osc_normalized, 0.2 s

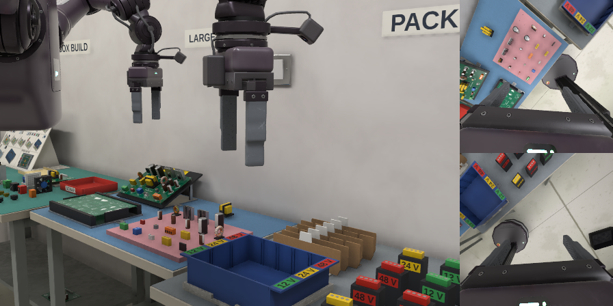R 389 -425 322, 0 0 -100, 0 -100 0, 110. L 323 212 312, 0 -1 -100, -44 -90 1, 110. Base. Camera 230 -999 409, 24 96 -16, 97 -24 0

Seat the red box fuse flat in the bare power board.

[-0.001, 0.002, 0.001, 0.000, 0.000, 0.000, -1.00, -0.031, 0.187, -0.193, -0.005, -0.001, 0.484, -1.00, 0.000, 0.000, 0.000]
